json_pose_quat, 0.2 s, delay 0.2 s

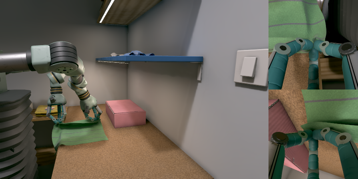R 540 71 59, 39 24 -89, -74 66 -15, 0, tips 0 -9 143, 6 3 142, -7 5 143. L 338 72 58, 1 -25 -97, -92 -39 9, 1, tips 0 9 143, 8 -3 143, -7 -3 143. Base. Camera 461 -870 385, 30 94 -17, 95 -31 1
{"right": {"position": [0.540, 0.071, 0.059], "rotation": [0.234, -0.413, 0.880, 0.027], "gripper": 0.000, "thumb": [0.000, -0.009, 0.143], "index": [0.006, 0.003, 0.142], "middle": [-0.007, 0.005, 0.143]}, "left": {"position": [0.338, 0.072, 0.058], "rotation": [0.100, 0.830, -0.544, 0.073], "gripper": 0.001, "thumb": [0.000, 0.009, 0.143], "index": [0.008, -0.003, 0.143], "middle": [-0.007, -0.003, 0.143]}, "base": [0.000, 0.000, 0.000]}

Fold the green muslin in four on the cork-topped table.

{"right": {"position": [0.541, 0.050, 0.069], "rotation": [0.235, -0.413, 0.879, 0.027], "gripper": 0.009, "thumb": [0.000, 0.006, 0.134], "index": [-0.014, -0.008, 0.127], "middle": [0.013, -0.008, 0.127]}, "left": {"position": [0.337, 0.051, 0.068], "rotation": [0.099, 0.830, -0.544, 0.073], "gripper": 0.009, "thumb": [0.000, -0.005, 0.134], "index": [-0.014, 0.008, 0.127], "middle": [0.014, 0.008, 0.127]}}
